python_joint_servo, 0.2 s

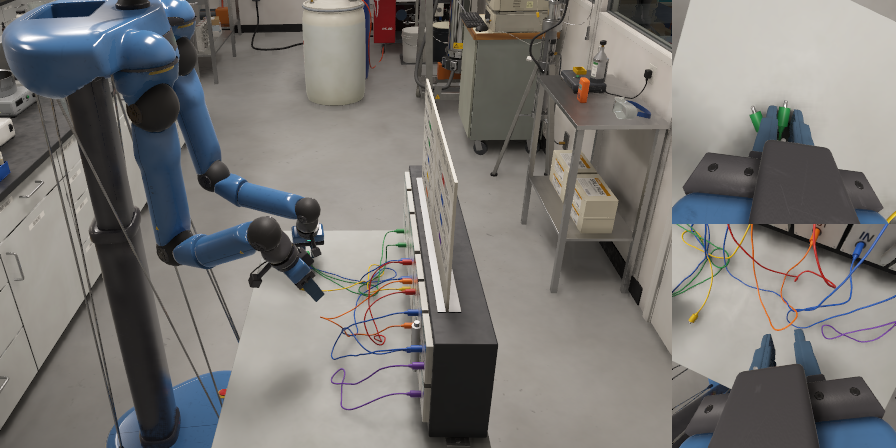R joints 39 -6 126 28 -104 -54, 409 -353 200, 46 21 -87, 42 -91 0, 28. L joints -30 6 81 -22 -100 121, 413 115 18, -1 43 -90, 100 4 0, 20. Torso joints 809. Base. Camera 366 -1627 1094, 7 87 -49, 100 -9 -3
right.servo_j([0.682, -0.107, 2.195, 0.483, -1.809, -0.934])
right.gripper.move(0.028)
left.servo_j([-0.526, 0.103, 1.408, -0.376, -1.743, 2.112])
left.gripper.move(0.020)
torso.move(0.809)
base.move(0.000, 0.000, 0.000)

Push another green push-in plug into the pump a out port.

right.servo_j([0.681, -0.108, 2.197, 0.482, -1.809, -0.934])
left.servo_j([-0.531, 0.106, 1.403, -0.373, -1.743, 2.116])
